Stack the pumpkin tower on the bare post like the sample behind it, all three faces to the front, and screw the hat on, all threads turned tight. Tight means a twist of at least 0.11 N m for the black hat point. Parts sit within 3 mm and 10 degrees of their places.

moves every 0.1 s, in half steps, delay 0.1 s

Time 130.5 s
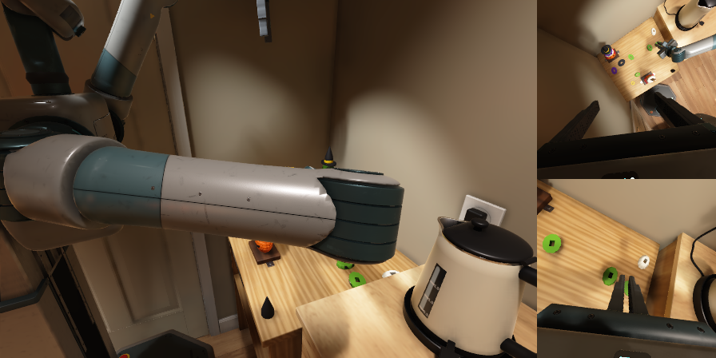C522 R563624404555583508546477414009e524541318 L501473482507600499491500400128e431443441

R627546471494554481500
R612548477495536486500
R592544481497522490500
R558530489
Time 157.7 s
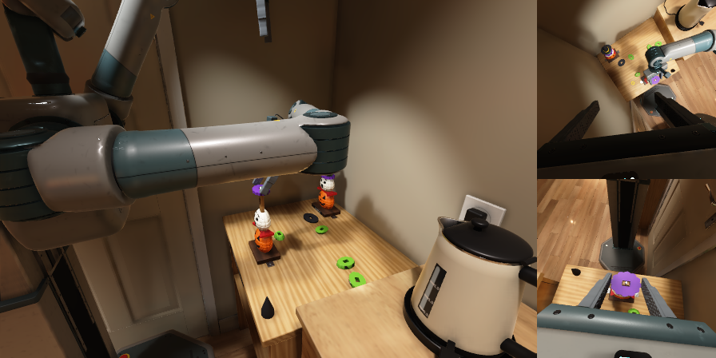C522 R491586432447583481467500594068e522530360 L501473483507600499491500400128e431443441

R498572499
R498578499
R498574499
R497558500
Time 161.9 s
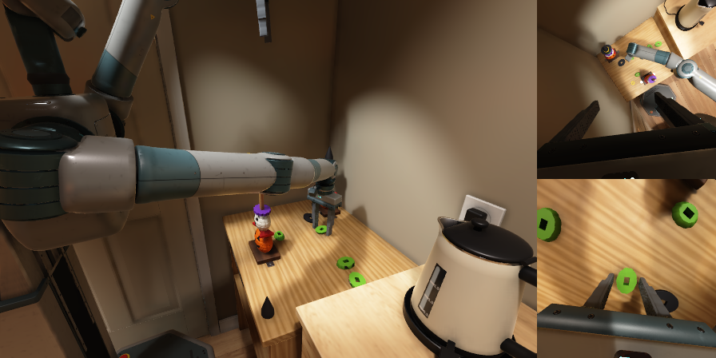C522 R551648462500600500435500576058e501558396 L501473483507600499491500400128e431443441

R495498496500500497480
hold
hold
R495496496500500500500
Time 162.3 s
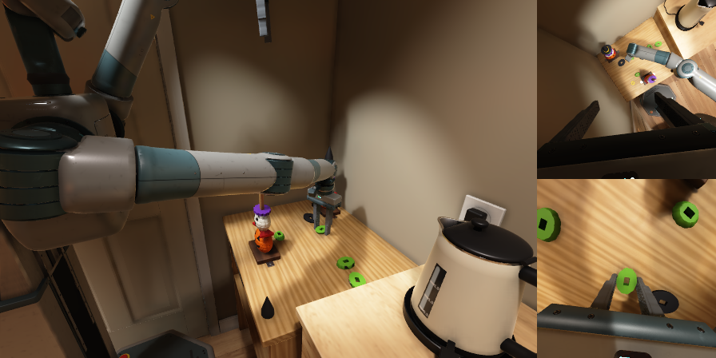C522 R551648462500600500435500576043e501558396 L501473483507600499491500400128e431443441

hold
hold
hold
hold
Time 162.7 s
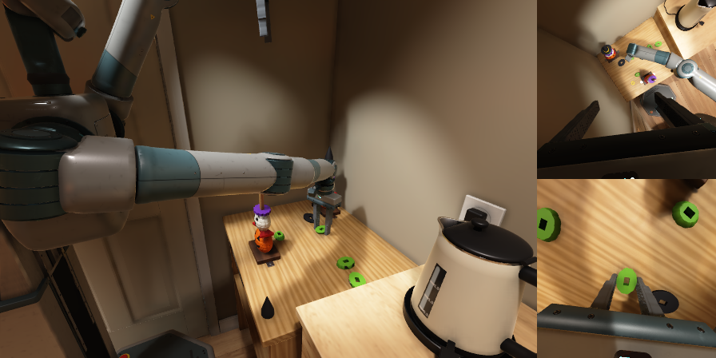C522 R551648462500600500435500576043e501558396 L501473483507600499491500400128e431443441

hold
R494466495500504500500
R489432492500510500500
R476392485501528498500
R462372477502548501500
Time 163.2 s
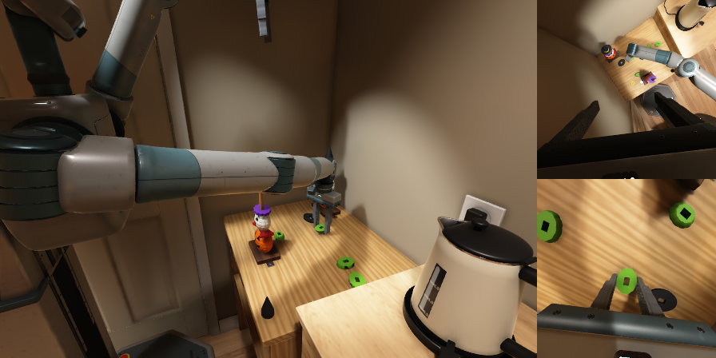C522 R550645462501600500437501577043e503555393 L501473483507600499491500400128e431443441

R447366470502568501500
R438370466502582501500e551412426
R432376464502592501500
R426382462499596502500
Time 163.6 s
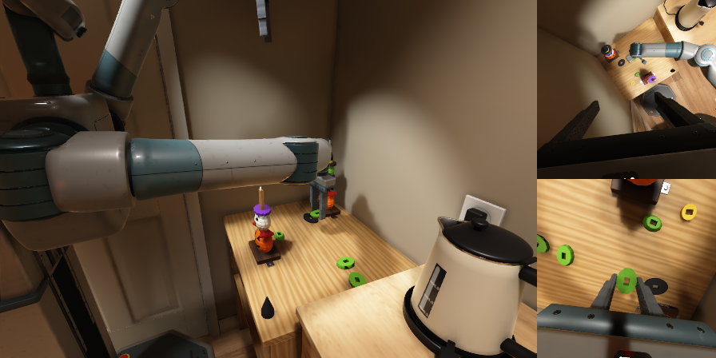C522 R544625458502600500462500593043e514543379 L501473482507600499491500400128e431443441

R420388460500598503500
R419392459499598502500
R414396458500598503500
R413398457500598503500
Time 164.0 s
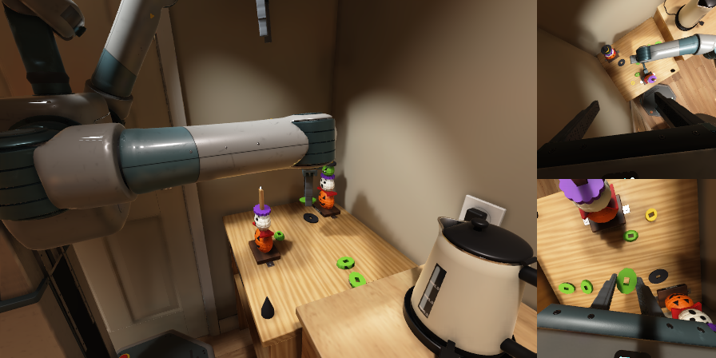C522 R533608453502600500513500599043e519530369 L501473483507600499491500400128e431442441

R410402457500598503500
R408404456500598503500
R402408454500598503500
R397414450500594503500
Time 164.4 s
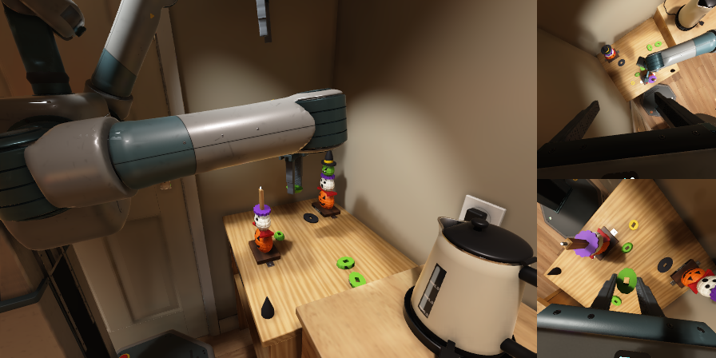C522 R520593446501600500561499580043e521519361 L501473483507600499491500400128e431443441

R388430446499582502500e497438468
R384448445499568502500e496448472
R394472448499546502500e497462478
R414490455500528503500
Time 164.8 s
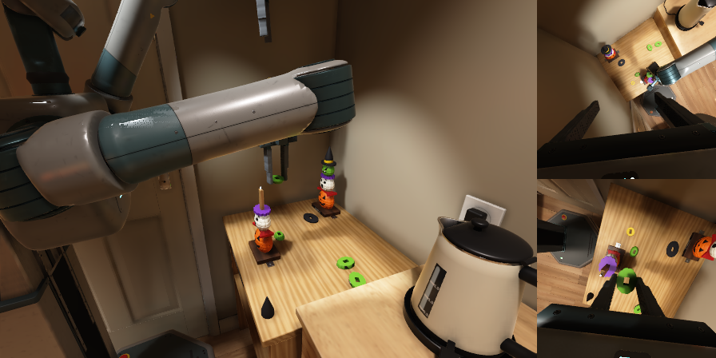C522 R504581438501600500589499545043e521509355 L501473482507600499491500400128e431443441

R443500469
R468502483
R485500494499504502500
hold
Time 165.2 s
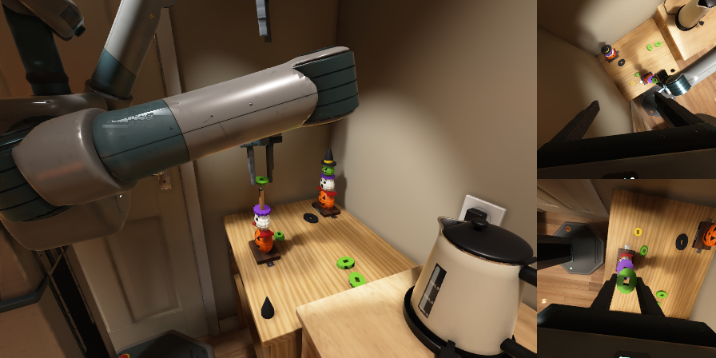C522 R493580433501600500594499534043e521507353 L501473482507600499491500400128e431443441

hold
R497498500500500500500
hold
hold
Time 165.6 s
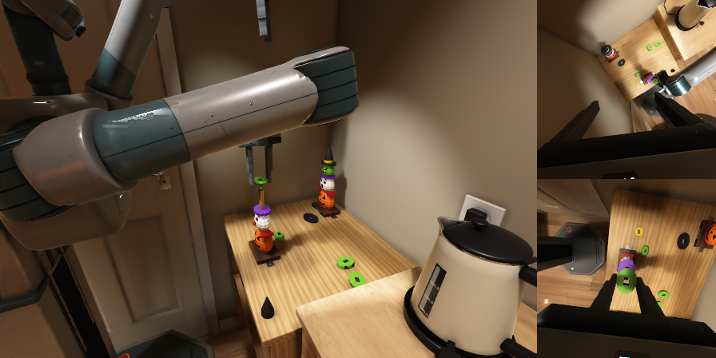C522 R493580433500600500594500533043e521507353 L501473483507600499491500400128e431443441

R500508497
R500518497
R500526497
R498526499
R498524499
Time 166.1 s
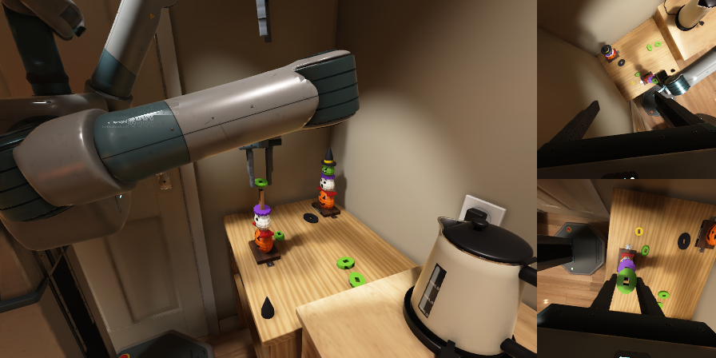C522 R493583432500600500594500533043e521508353 L501473483507600499491500400128e431443441

R497524498
R497528498
R498536499
R498550499
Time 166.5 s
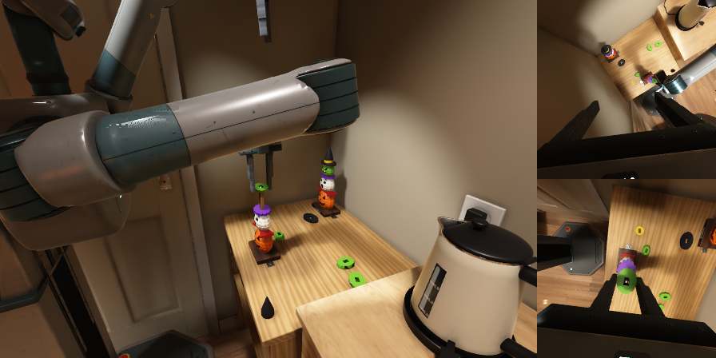C522 R493587432500600500594500533043e522511353 L501473483507600499491500400128e431443441

R497564500
R497568500
R498564499
R498550499
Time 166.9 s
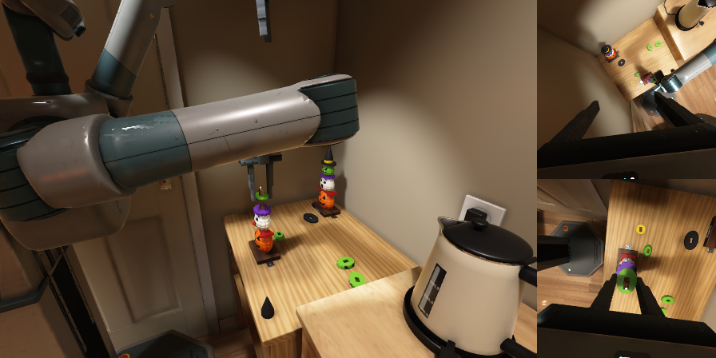C522 R493596432500600500594500533043e522516354 L501473483507600499491500400128e431443441

R497534500
R498520499
R498510499500500500510
hold
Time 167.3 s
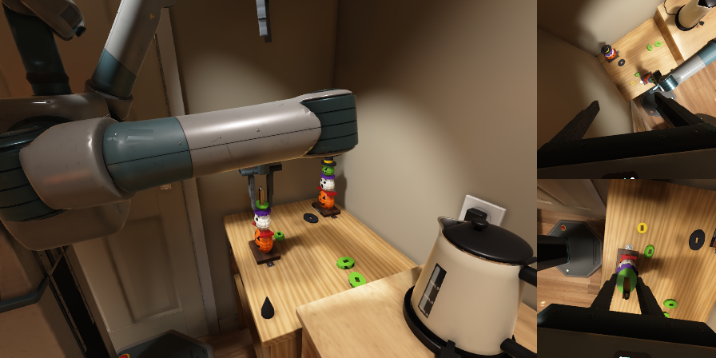C522 R493603432500600500594500533043e523521354 L501473483507600499491500400128e431443441

hold
R497498500
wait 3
R507480480
R520464457e505472454
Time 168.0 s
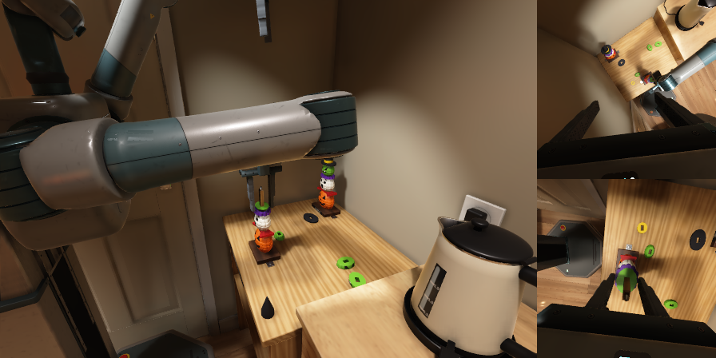C522 R493603432500600500594500533053e523521354 L501473483507600499491500400128e431443441

R544464425
R563480400
R580508385
R589534382498500499507
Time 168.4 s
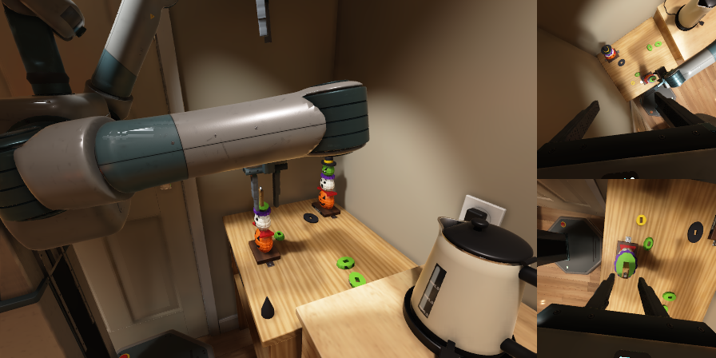C522 R498599424500600500594500533053e524518344 L501473483507600499491500400128e431443441

R596554390498506499500
R603566400498512499500
R611572416498522499500e495544414
R619576429500530500500e494542435
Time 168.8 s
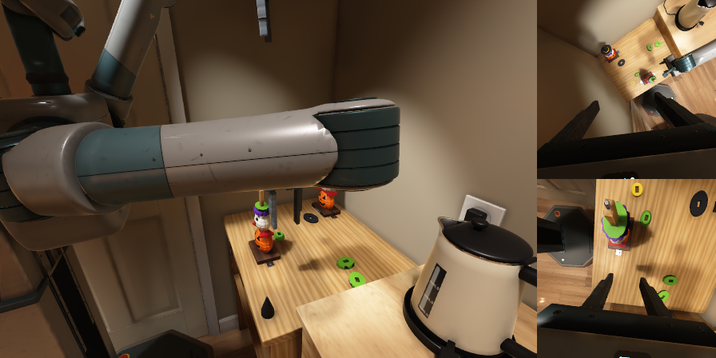C522 R513606406500600500595500531060e525523324 L501473482507600499491500400128e431443441

R624578446500536500500 Le507506508
R630580458500540500500
R633580470500542497500
R633584480500542497500
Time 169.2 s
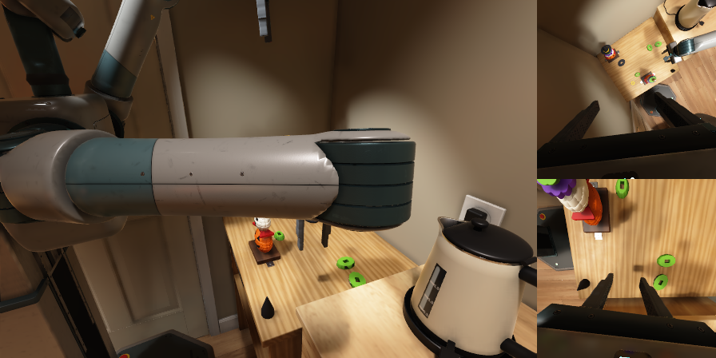C522 R532618397499600500599501514060e524529315 L501473482507600499491500400128e431443441

R628584486500536497500
R622584492500528497500
R604576498
R583566503
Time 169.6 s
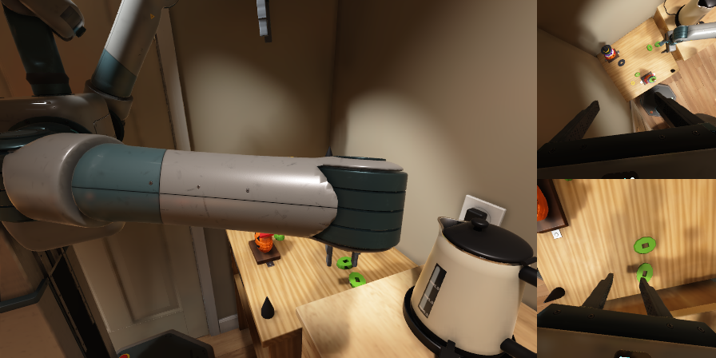C522 R553631393499600500600501494060e524538318 L501473482507600499491500400128e431443441

R554542505
R526522505
hold
hold
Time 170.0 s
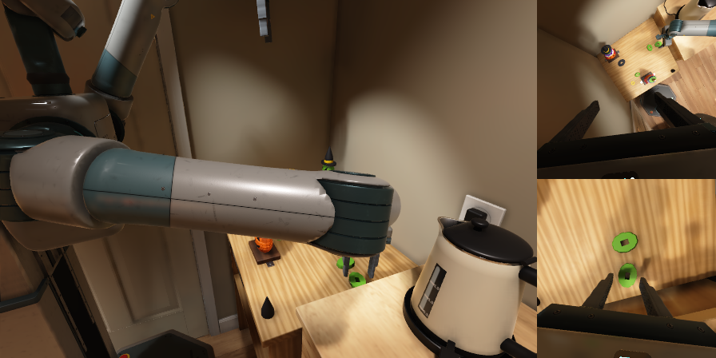C522 R564640393499600499599501490060e524544323 L501473482507600499491500400128e431443441

hold
hold
hold
hold
R498496503
